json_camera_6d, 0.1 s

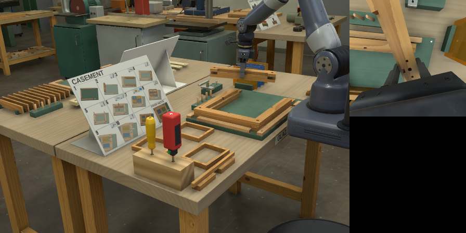R 316 -201 1814, -1 91 41, 26 -39 88, 45. Base. Camera 642, -4 -93 -38
{"arm": {"position": [0.316, -0.201, 1.814], "rotation": [-0.966, -0.117, 0.231, 0.259, -0.395, 0.881], "gripper": 0.045}, "base": [0.000, 0.000, 0.000]}

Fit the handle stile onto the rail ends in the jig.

{"arm": {"position": [0.377, -0.201, 1.806], "rotation": [-0.891, -0.159, 0.426, 0.454, -0.361, 0.815], "gripper": 0.035}, "base": [0.000, 0.000, 0.000]}
